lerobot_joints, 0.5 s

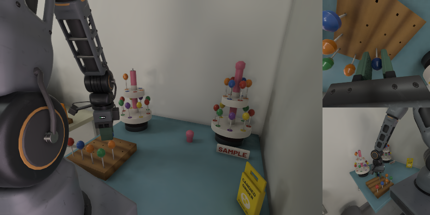R joints -32 20 132 0 28 77, 340 175 90, 0 0 -100, 70 71 0, 22. Torso joints 514. Base. Camera 20 -264 385, 78 52 -36, 55 -84 -1
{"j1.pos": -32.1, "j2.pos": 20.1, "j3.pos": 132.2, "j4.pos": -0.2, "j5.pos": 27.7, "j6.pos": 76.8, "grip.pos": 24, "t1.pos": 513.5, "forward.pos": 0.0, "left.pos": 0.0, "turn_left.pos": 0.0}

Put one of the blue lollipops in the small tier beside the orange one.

{"j1.pos": -32.0, "j2.pos": 14.1, "j3.pos": 131.3, "j4.pos": -0.1, "j5.pos": 34.6, "j6.pos": 75.7, "grip.pos": 17, "t1.pos": 513.6, "forward.pos": 0.0, "left.pos": 0.0, "turn_left.pos": 0.0}
